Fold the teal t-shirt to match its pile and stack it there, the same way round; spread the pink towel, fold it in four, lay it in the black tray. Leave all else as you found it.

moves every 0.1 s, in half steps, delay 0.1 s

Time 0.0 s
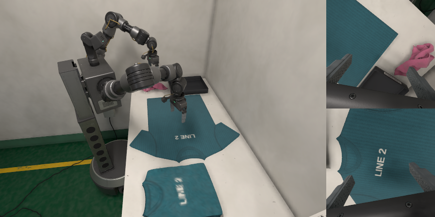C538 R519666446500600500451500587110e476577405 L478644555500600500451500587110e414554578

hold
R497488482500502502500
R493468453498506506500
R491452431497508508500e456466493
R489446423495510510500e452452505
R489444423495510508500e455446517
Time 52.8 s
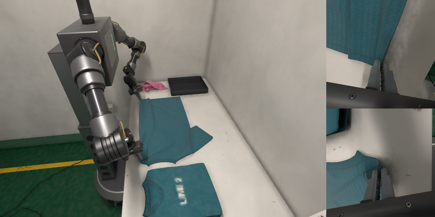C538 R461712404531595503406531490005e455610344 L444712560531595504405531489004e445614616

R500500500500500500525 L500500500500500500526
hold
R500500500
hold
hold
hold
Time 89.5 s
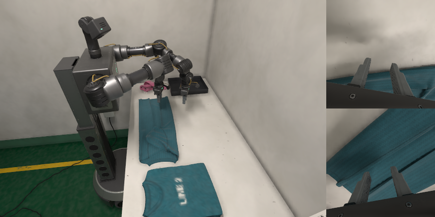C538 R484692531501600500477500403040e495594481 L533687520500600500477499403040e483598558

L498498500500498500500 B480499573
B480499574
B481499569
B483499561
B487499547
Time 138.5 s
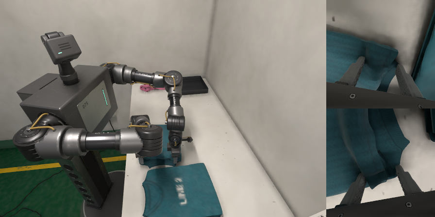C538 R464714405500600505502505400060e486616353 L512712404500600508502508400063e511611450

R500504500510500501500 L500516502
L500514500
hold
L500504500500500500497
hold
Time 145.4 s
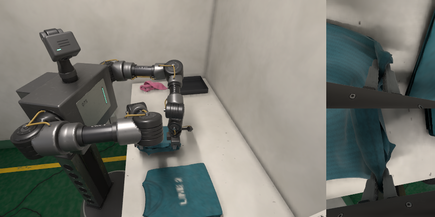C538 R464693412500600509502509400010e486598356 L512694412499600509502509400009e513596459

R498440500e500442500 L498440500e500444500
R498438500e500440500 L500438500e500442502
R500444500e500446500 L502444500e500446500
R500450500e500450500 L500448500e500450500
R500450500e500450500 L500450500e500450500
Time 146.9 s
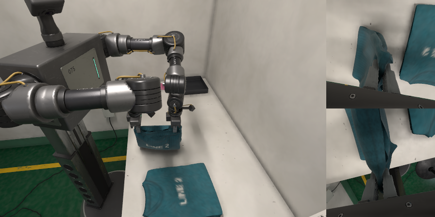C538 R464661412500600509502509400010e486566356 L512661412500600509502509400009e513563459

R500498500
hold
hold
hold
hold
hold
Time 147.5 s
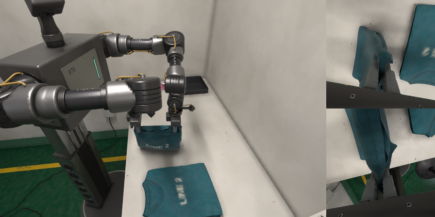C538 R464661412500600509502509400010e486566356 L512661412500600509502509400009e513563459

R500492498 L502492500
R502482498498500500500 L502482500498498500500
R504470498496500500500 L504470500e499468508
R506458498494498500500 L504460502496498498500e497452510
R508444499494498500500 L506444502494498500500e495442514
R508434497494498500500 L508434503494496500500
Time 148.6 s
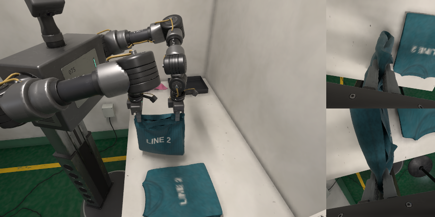C538 R468638411500600501507501400010e483545356 L516639413500600502507502400009e511544468

R525472488494482498500 L513468515494484498500
R529480486494480498500 L513480517494480498500
R529486486494478498500e490464497 L513486519494476500500
R531488486496476498500e486456499 L513490519496476500500
R531490484496476496500e486460499 L515488521496476498500
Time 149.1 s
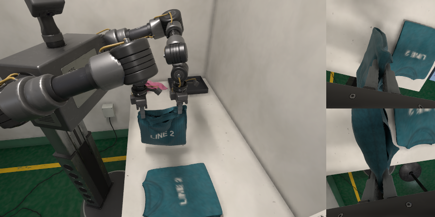C538 R475632408502600496523496403010e481536355 L519632417502600497523496403009e511542476

R529490484496476498500 L513488521496476496500
R529490484494476498500 L513488519494474496500
R531488484494476498500 L513488519494474498500
R531488484496476496500 L515490521496476498500
R531490486496476498500 L513490521496476498500
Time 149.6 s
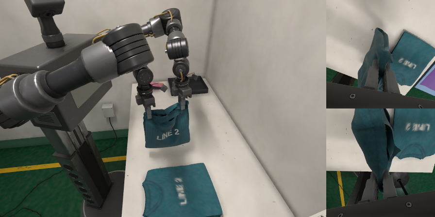C538 R482630404505600493542492410010e479532354 L522629422505600493543492410009e510542484

R531490486496476498500 L513490521496476498500
R531490484494474498500 L513488519494474498500
R529488484494474496500 L515488521494476498500
R529488486496476496500 L513488521496476498500e492490526
R529490486496476498500 L513488521496476498500
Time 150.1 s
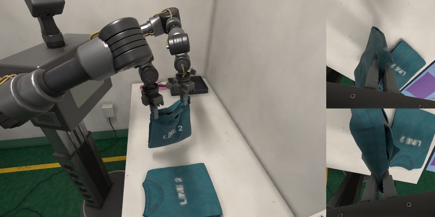C538 R490627400509599491560487421010e478529353 L526627427509599491560487421009e509541491

R531490484496476498500 L513488519496474498500
R531490484494476498500 L513490519496476498500
R527490488496480498500 L513490519496478498500
R523492490496482498500 L509492515496482498500
R517494493498488498500 L507494511496488498500e495492512
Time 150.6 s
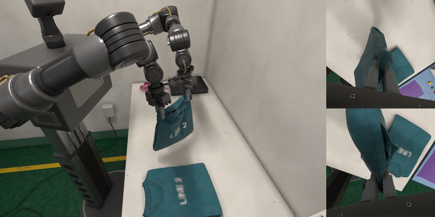C538 R497625397512599489573484434010e477527351 L529625431513599490574484435009e507541496

R510496495498492498500 L504496506498492498500e496488506
hold
R500498498500498500500
L500498500
hold
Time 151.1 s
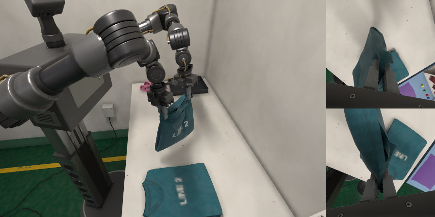C538 R499624396514598489577483438010e477526351 L530624433514598489577482439009e507539497

hold
hold
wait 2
R498498498
hold
L498498500
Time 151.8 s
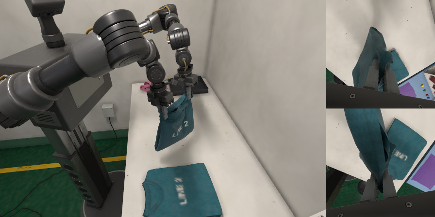C538 R499624396514598489577483438010e477526351 L530624433514598489577482439009e507539497

R498500500
hold
B500500496
B500500484
B500500465
L500500494 B500500448
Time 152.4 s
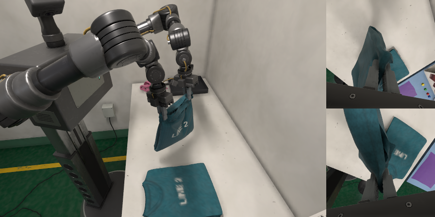C538 R498624392513598488574482435010e474526347 L530624427514598488574482435009e510539492

B500500439
R499500492 L499498490 B500500436
B500500442
L498498502500500500500 B500500456
B501500476
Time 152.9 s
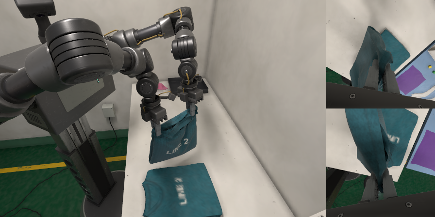C538 R491624368510599487559483421010e459526331 L530624396511598487559483422009e523539465

L501500510
R503498508 L503500510
hold
hold
hold
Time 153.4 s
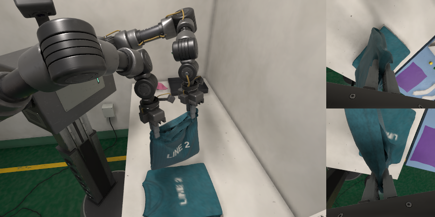C538 R491624368510598486558483420010e458526330 L530624396511598486559482421009e524539463

hold
hold
hold
R500500502
hold
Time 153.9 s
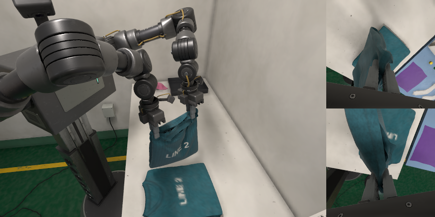C538 R491624368510598486558483420010e458526330 L530624395511598486558482421009e524539463

hold
R502500496500498498500 L500498498500498498500
R509500493498496498500 L502500498498496498500
R519500489496492496500 L508500497498492496500
R527498486496490496500 L512500497496488496500
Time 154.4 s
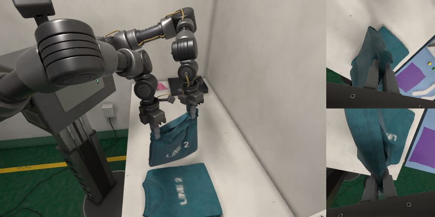C538 R492624366512598485560481422010e458526330 L531624395512598486560481423009e524539463

R538498479496484494500 L516500495494486494500
R544500473495482492500 L519500493493482491500
R548500471493480489500 L521500491493480491500
R548500473493480489500 L521500491495480492500
R548498471493478489500 L521500491495478492500
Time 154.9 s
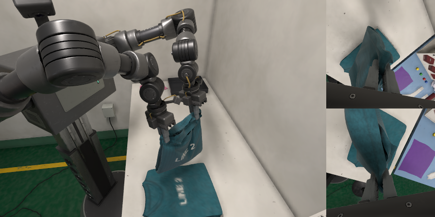C538 R503624360520596483569474433010e458526329 L535624393521596483570474434009e525540463

R548500471495478492500 L521498491493478489500
R548500471495478492500 L522498494493478489500
R550500471493478489500 L522498494493480489500
R548500473493478489500 L520500493495480492500
R550500471493480489500 L520500493493478491500
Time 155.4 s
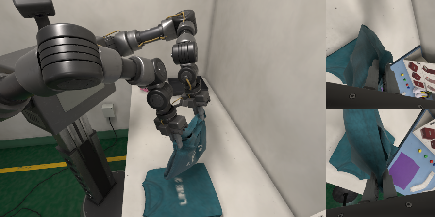C538 R515625353531593482578465449009e458528327 L541624391531593483578464449009e525541461

R548500473495480490500 L520500493493478489500
R548498471495478490500 L520500493493478489500
R548498473495478490500 L520500493495480492500e497496480
R548500473493478489500e500506494 L520500493495480492500e496486478
R550500477495480490500 L521500491495478490500e492478471
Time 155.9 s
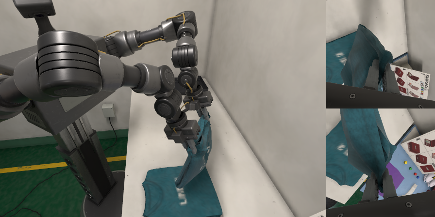C538 R528625346541590484583456465009e458530324 L546624390541590484583456465009e525541457

R552502479495478490500e505520484 L520500493495478490500e492486467
R553504482497478490500e506534472 L520502493497478490500
R555506484499478490500e506542468 L520506493499478490500
R557506486499478490500e506544470 L519508491499478490500
R555508488499478490500 L519508491499478490500e491496455
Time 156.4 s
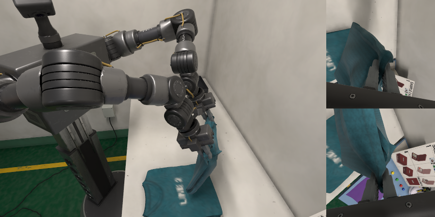C538 R541626342550586490584449482009e460538319 L551626388551586491584448483009e523540448

R555508488499478488500 L519506491499478490500e485486449
R555506490499478488500 L519506493499478490500
R555504490499478488500e505536488 L516506495499478490500
R555506492499478490500e507544490 L518508495501478490500
R555508490501478490500 L519508493501478490500
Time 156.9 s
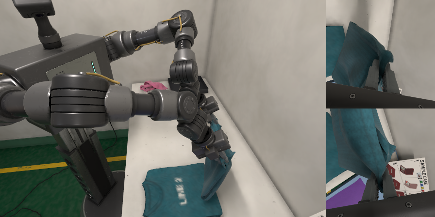C538 R555628339559581500581441498009e462547316 L556627386559581500581441499009e521540437

R553508490501478490500 L519506493499480490500e485504453
R545506491499482490500 L514504495499482490500e483496457
R534504494499486492500 L510502497499486492500e484494463
R522500498498490494500 L506500498500490494500
R514500497500492496500 L504500500500492496500
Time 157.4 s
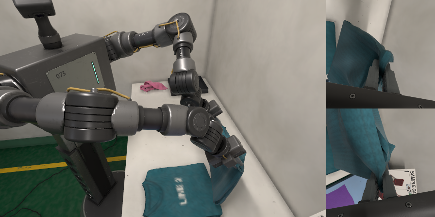C538 R565630337563577508577437510009e463555318 L560629385564577508576436510009e517540428

R508500499
R504500498500498498500
L500500498
hold
hold
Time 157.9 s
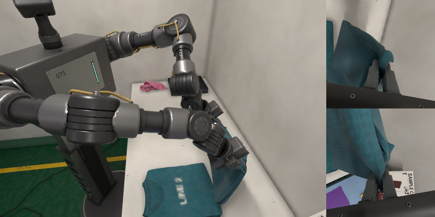C538 R566630337564576509576436511009e464556318 L560629385564576510576435511009e517541426

hold
R500498500
hold
hold
hold
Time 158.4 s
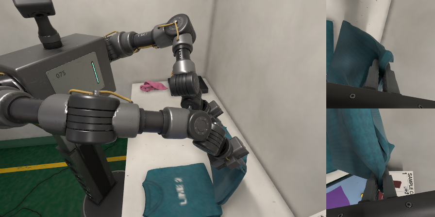C538 R566630337564576509576436511009e464556318 L560629385564576510576435511009e517541426

hold
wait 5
R502500502 L502500502
R508500503500500498500 L506500502500500498500
R514502503500500494500 L514502503500500496500
R520504503501500492500 L522504503501500492500
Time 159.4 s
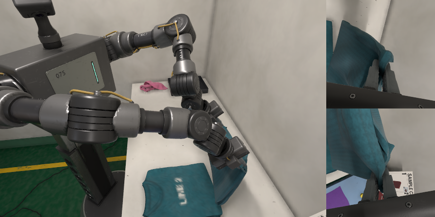C538 R568630337565576509575435511009e464557319 L561629385565576510575435511009e517541427

R528506502501500490500 L528506504501500490500
R534506504501500488500 L534506504501500488500
R538510505501500488500 L538508505501500488500
R538512507503500486500 L538512505501500488500
R530522504501500488500 L528522506503500490500
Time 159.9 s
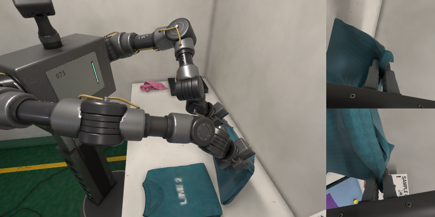C538 R576632338571569510569428510009e466565324 L570632386571570510569428510009e518545426

R520530503501500492500 L518530503501500492500
R510538501 L508536501
R502542500 L502542500500500498500
R492540499 L494540500
R484534497500500502500 L484536499500500502500e497518488
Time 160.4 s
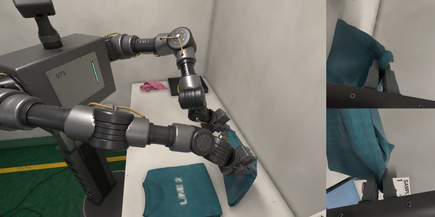C538 R578641339573567511566426510009e467575329 L572641386573567511566426510009e519553424

R474524494500500504500 L472524496500500504500
R464516494500500506500 L462514493500500506500
R456508493498500506500 L456508493500500506500
R452506493497500508500 L452508495497500508500
R452506495499500508500 L452508495497500508500
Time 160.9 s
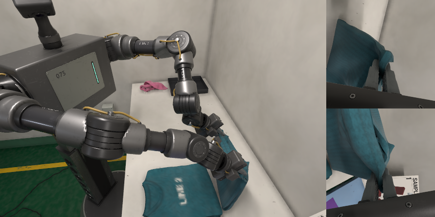C538 R570646337570571510570429510009e465570319 L563645385570571510570429510009e518554422

R452508495499498508500 L454508495499498508500
R454512495499498508500 L456512493500498506500
R456516493500500506500 L456516493500500506500
R458522493500500504500 L458522493500500506500
R462524495500500504500 L460524495
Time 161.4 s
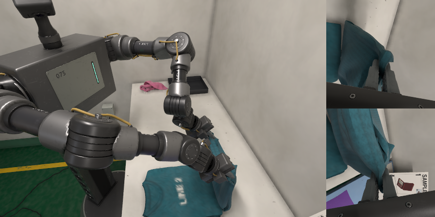C538 R559649336566574510573433511009e462566311 L553649384566575510574433511009e517556419

R462528495500500504500 L462530495500500504500
R462530495500500504500 L462530495
R460530493498500504500 L462530495500500504500
R462528493 L460528493e489518479
R462530493500500504500 L460530493500500504500e488516477
